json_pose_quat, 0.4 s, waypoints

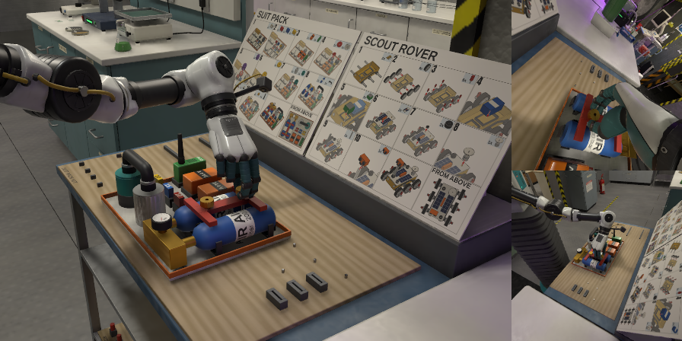R 540 -394 79, 0 0 -100, -63 -78 0, 19, tips 14 29 124, 24 64 125, 6 62 124, -10 43 56, -22 42 51. Base. Camera -265 -834 535, 81 41 -42, 45 -89 0
{"arm": {"position": [0.540, -0.394, 0.079], "rotation": [0.001, 0.942, -0.335, 0.001], "gripper": 0.019, "thumb": [0.014, 0.029, 0.124], "index": [0.024, 0.064, 0.125], "middle": [0.006, 0.062, 0.124], "ring": [-0.010, 0.043, 0.056], "little": [-0.022, 0.042, 0.051]}, "base": [0.000, 0.000, 0.000]}

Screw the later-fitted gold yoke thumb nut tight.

{"arm": {"rotation": [0.000, 0.983, -0.182, 0.000], "gripper": 0.028, "thumb": [0.014, 0.025, 0.124], "index": [0.024, 0.068, 0.125], "middle": [0.006, 0.067, 0.124], "little": [-0.021, 0.042, 0.051]}}
